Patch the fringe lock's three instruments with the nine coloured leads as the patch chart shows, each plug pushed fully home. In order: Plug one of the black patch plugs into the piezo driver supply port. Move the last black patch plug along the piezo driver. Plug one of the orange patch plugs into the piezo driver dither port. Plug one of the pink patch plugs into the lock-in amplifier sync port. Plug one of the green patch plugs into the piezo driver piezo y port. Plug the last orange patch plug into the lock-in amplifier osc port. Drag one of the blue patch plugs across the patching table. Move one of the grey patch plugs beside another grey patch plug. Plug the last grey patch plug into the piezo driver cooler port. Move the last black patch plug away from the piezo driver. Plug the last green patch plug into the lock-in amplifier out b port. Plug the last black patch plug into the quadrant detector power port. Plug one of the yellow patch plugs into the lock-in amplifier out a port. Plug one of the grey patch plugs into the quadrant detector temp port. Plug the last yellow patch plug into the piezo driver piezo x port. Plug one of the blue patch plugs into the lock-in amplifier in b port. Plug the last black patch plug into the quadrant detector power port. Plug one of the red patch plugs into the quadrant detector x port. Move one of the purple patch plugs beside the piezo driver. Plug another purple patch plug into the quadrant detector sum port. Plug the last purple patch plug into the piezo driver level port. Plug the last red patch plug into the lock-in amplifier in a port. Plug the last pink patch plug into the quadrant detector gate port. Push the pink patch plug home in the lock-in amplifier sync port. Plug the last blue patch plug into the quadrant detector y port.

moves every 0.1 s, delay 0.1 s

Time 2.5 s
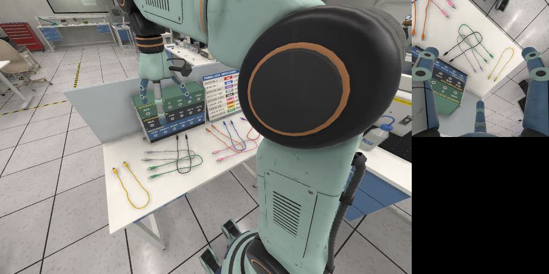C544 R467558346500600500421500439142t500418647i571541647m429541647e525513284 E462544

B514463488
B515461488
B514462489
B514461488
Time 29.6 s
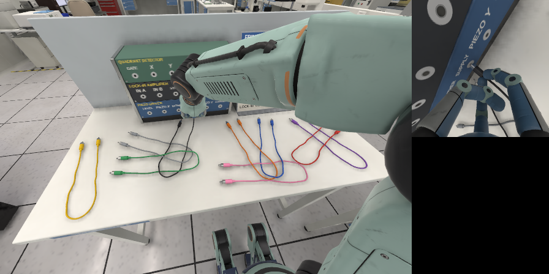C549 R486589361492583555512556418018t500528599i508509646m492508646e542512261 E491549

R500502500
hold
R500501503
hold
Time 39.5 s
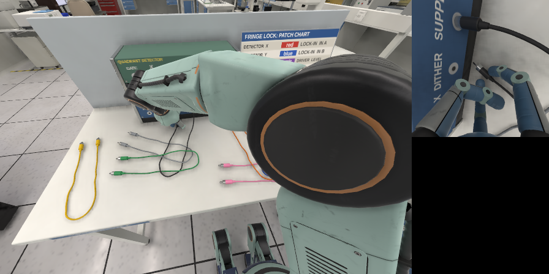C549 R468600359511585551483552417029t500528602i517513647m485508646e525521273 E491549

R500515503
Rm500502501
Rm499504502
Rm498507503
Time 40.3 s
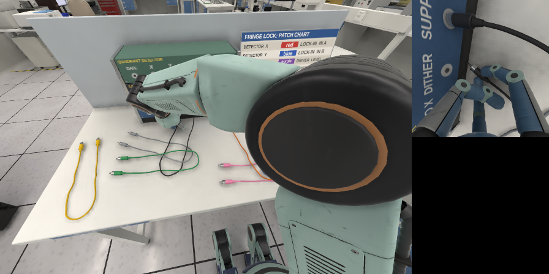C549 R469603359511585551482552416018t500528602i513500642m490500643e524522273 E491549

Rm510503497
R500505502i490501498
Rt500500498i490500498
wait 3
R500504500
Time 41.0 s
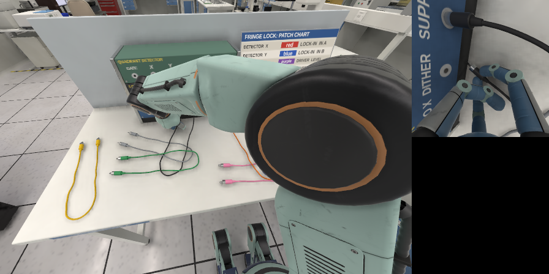C549 R468603359511585551482552417018t500528600i513500643m490500643e524522273 E491549

R501503498
R501501496
R501499493
R501496491t500500502i490500497
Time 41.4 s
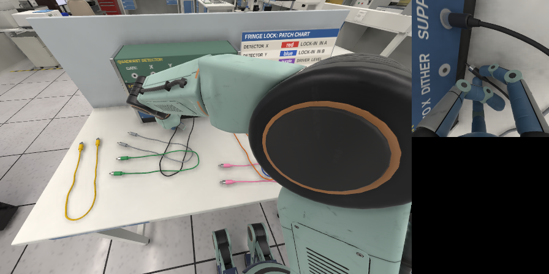C549 R469602357511585551482552417018t500528600i513500644m490500644e525521272 E491549

R501492487i489498496m511502496
R499484477500498500500t500500499i488496494m510500495
R493479471499495500500i487495494m510499495
R475486486499488500500
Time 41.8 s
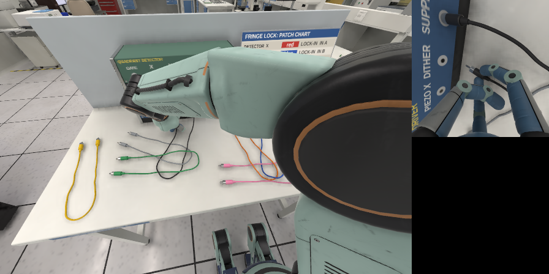C549 R468596348509585551485552416018t500528600i513499644m490502644e529517266 E491549

R459498508499483500500m510498495
R457510517500483500500
R465516515501486500500
R479518509501491501500
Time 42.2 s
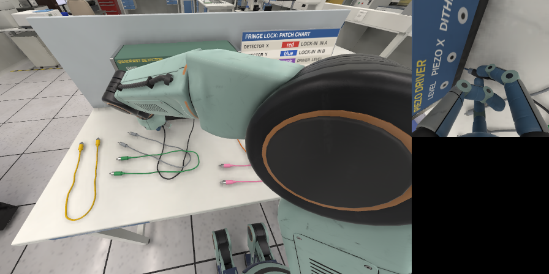C549 R451599352497586552506552415017t500528600i510496643m490503644e521522271 E491549

R492518504
R499512501
Rt500500503
Rt500500501i490500496
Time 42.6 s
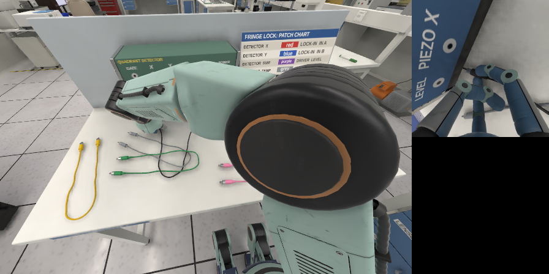C549 R449603353495585552508552415018t500528600i510493642m490500643e520523272 E491549

Rt500500499i489500496m509502497
Ri489499496
Rt500500499i509506501m492505499
Rt500500501i507505500
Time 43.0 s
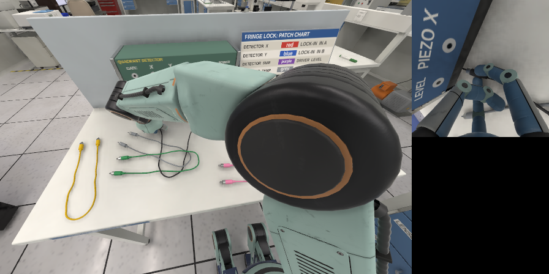C549 R449603353495585552508552415019t500528600i511492642m490500642e520523272 E491549

Ri507506500
Rt500500502i507507500m491507501
Rt500500502i510507503m488510504
Ri514508505m485513507
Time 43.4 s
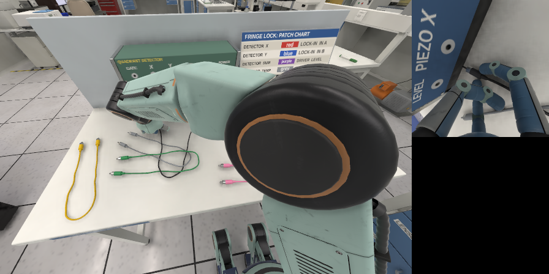C549 R449603353495585552508552415026t500528602i519499641m484502639e520523272 E491549

Ri513507506
Rt500500499i509505505m492511506
Rt500500498i504503504m496510505
Ri499502504m500509505
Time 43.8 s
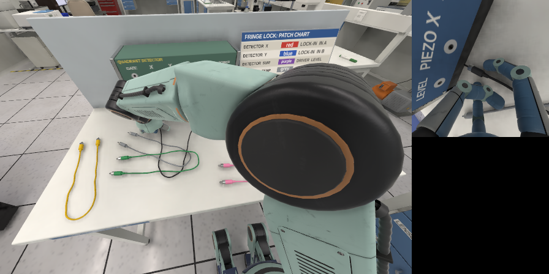C549 R449602353494585552508553415033t500528601i525500644m480505642e520523272 E491549

Ri496501503m503508504
hold
hold
R501493500t500500502i498502498m499501501
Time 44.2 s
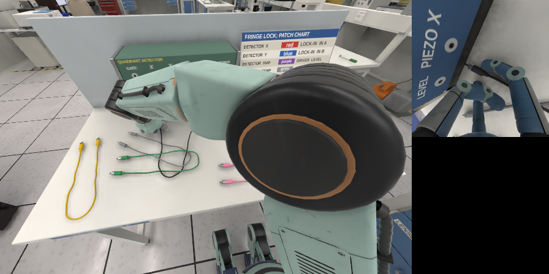C549 R448602353494585552508553415030t500528600i522497646m482504643e520523272 E491549

R501477497i501504498
R501459493i499503498m497499501
R502451489i497505501m501501502
R502460489i495506502m503502502
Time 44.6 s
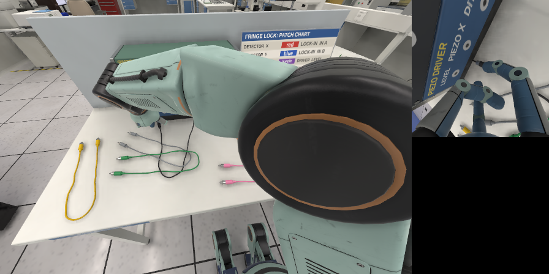C549 R449587350495585552508552415030t500528602i520502644m480506645e523520269 E491549

R501483495i496505502m504502502
Ri497504501
R500501500m502500500
hold
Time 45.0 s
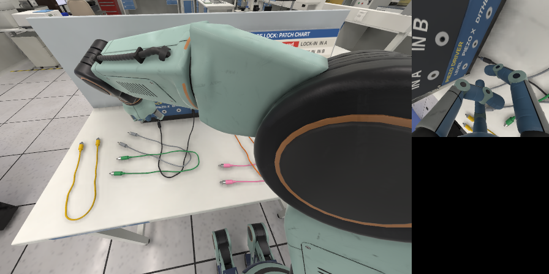C549 R449583349495585552508552415027t500528603i516508646m484508647e524519267 E491549

R500500500m501500500
R500500500i499500500
R501491496
R501479491
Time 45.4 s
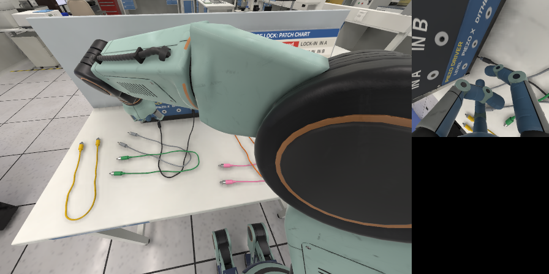C549 R449581348495585552508552415026t500528602i515508646m485508647e525519267 E491549

R501480492
R501491497
R500499500500500500500
hold
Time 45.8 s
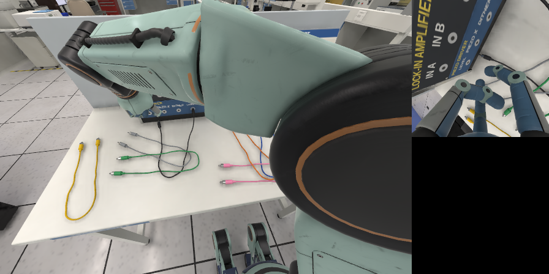C549 R450576346495585552508552415026t500528603i515508646m485508647e526518266 E491549

hold
B500498500
B500494500
B500488500
B500481500
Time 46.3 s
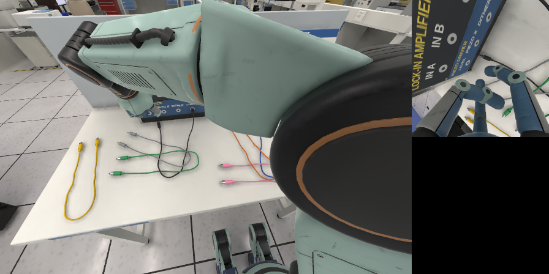C549 R450576346495585552508552415026t500528602i515508646m485508647e527518266 E491549

B500476500
B500472500
B500469500
B500467500
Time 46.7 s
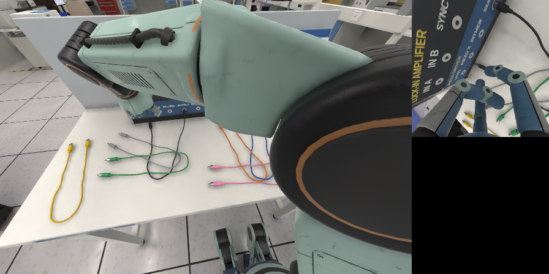C549 R450576346495585552508552415026t500528602i515508646m485508647e528518266 E491549

B500465500
B500464500
B500465500
B500467499
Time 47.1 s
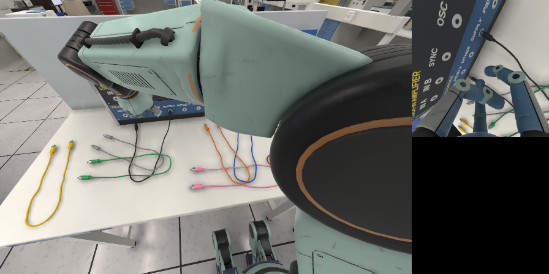C549 R450576346495585552508552415026t500528603i515508646m485508647e527518266 E491549

B500469499
B500474500
B500478500
B500482500
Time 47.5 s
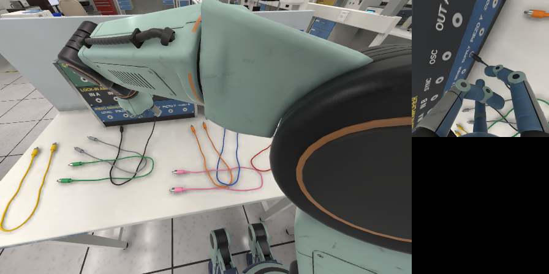C549 R450576346495585552508552415026t500528602i515508646m485508647e527518266 E491549

B500488500
B500494500
hold
hold
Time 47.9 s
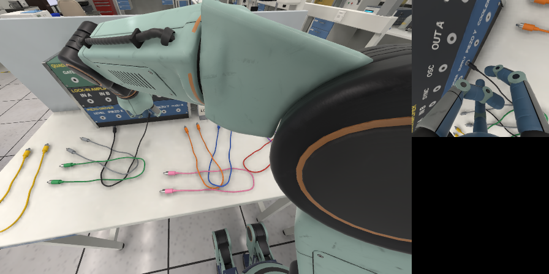C549 R450576346495585552508552415026t500528603i515508646m485508647e526518266 E491549

hold
hold
R510501496504499500500
R521503491509498501500
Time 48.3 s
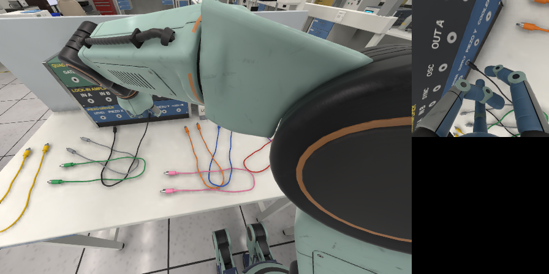C549 R450576346495585553508553416026t500528602i515508646m485508647e528517264 E491549

R533504485512497502500
R540506482514494501500
R545508481514491502500
R547511481512489502500
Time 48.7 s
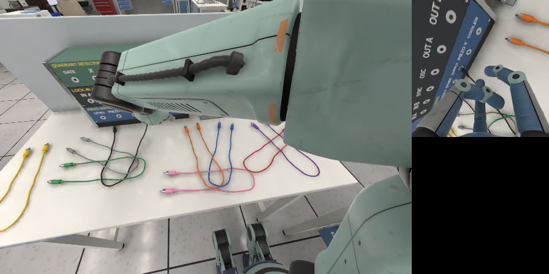C549 R465578340488573567512568428026t500528603i515508646m485508647e548509253 E491549

R540521488509489501500
R529531497505490501500
R515531503502494500500
R505525505500498500500
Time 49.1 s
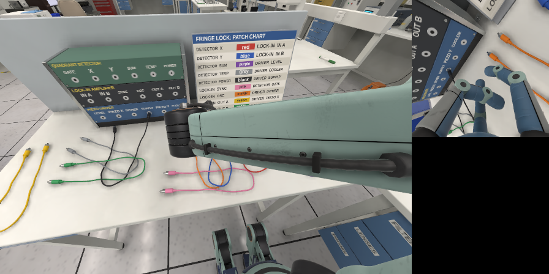C549 R480588336475564573520577439026t500528602i515508646m485508647e557508245 E491549

R500515504499499500500
R500505502
hold
hold
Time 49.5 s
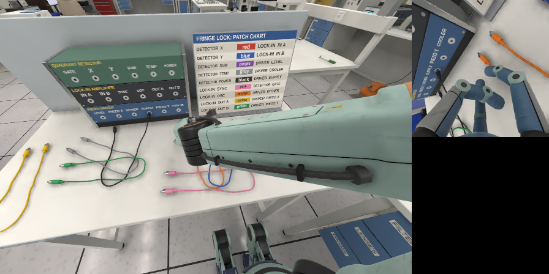C549 R480593338474564572521576439026t500528602i515508646m485508647e555508246 E491549

hold
hold
R500504509
R499509517
R498514522500499499500
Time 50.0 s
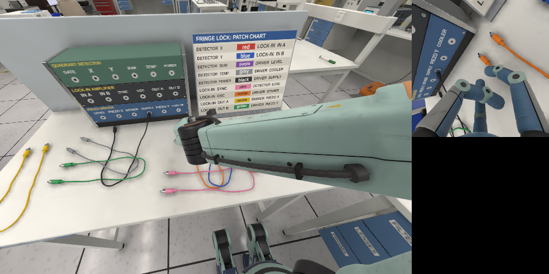C549 R480594340474564572521576439026t500528603i515508646m485508647e553508249 E491549

R499516521
R499517514501499500500
R499515506
R499508501
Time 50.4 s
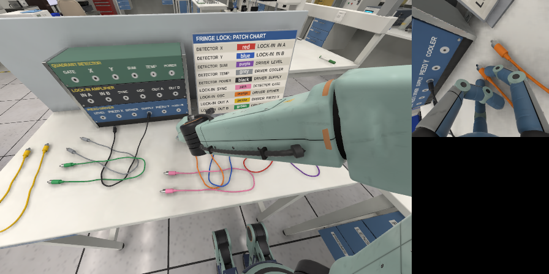C549 R479601347474564572523577440025t500528602i515508646m485507646e547510254 E491549

Ri501503501m500504501
Ri501508503m499509503
Ri501512503m498513503
Ri502516504m498517504
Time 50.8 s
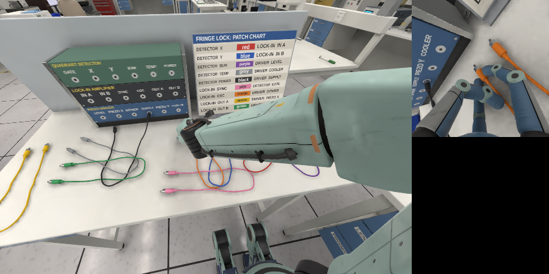C549 R479601348474564572522577440023t500528603i515505646m486505646e547510254 E491549

R499499502499502498500i502518504m497519504
R499496501497503497500i503519504m496520504
R499497501496504496500
R499500500494504495500
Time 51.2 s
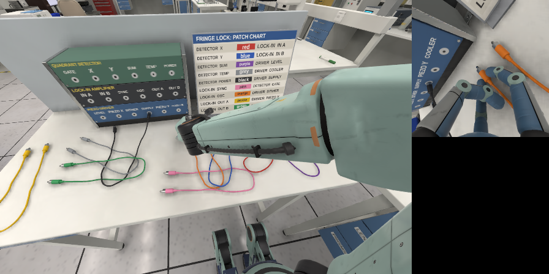C549 R479599348477566572522575438030t500528603i514515648m485514648e547510254 E491549

R499503500492504495500
R499503500491502495500
R499503500490500496500
R500503500489499497500
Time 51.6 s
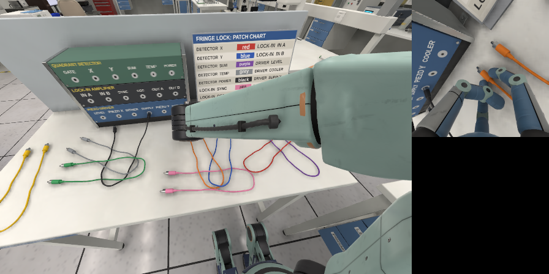C549 R479599349485574565525567430033t500528602i514517649m485516648e545511256 E491549

R500503500489498499500
R499504500489497500500
R499508500491497500500
R500513499494497500500
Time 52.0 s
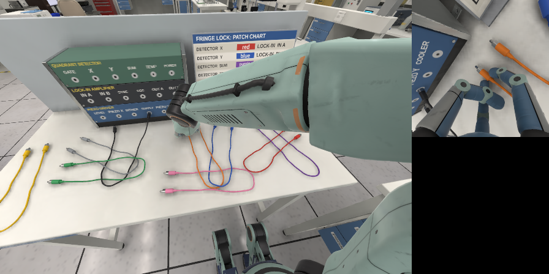C549 R479599349484583553528555421034t500528602i515518649m486518648e543511258 E491549

R500513499i500488497m499488498
R499512500i500484495m499484496
Ri500484495m500484495
Ri501488495m498488496
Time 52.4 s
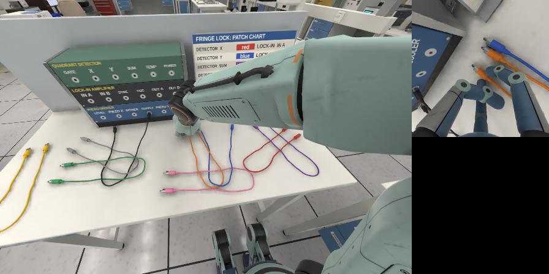C549 R479601348483585550529552420023t500528603i515504645m486503645e543512259 E491549

Ri500498500m498498500
Ri500507503m499507503
Ri499511504m501511504
Rt500500499m501509503
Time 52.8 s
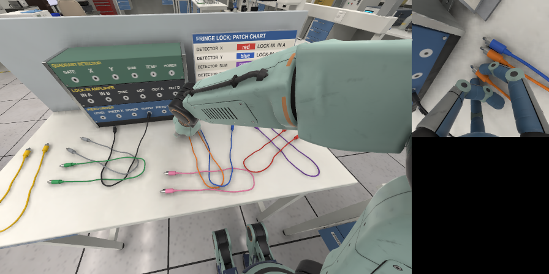C549 R479602348483585550529552420024t500528603i515501644m484500644e543512259 E491549

R500501499t500500498i500513503m501514503
Ri501517504m499517504
R500501500500500500500i503519504m497519504
Ri504520504m494521504
